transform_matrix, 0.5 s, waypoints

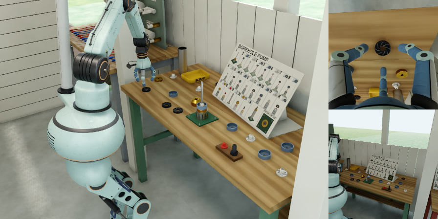R 383 345 62, 0 0 -100, 54 84 0, 77, tips 0 -47 147, 40 23 147, -40 24 146. Base. Camera -421 -1302 880, 43 76 -49, 86 -52 -6
matrix: -0.840 0.543 -0.002 0.383 0.543 0.840 0.000 0.345 0.002 -0.001 -1.000 0.062; gripper: 0.077; thumb: 0.000 -0.047 0.147; index: 0.040 0.023 0.147; middle: -0.040 0.024 0.146
base: 0.000 0.000 0.000

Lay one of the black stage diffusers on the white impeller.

matrix: -0.840 0.542 -0.001 0.387 0.542 0.840 0.004 0.343 0.003 0.003 -1.000 0.040; gripper: 0.068; thumb: 0.000 -0.042 0.147; index: 0.036 0.021 0.147; middle: -0.036 0.021 0.146
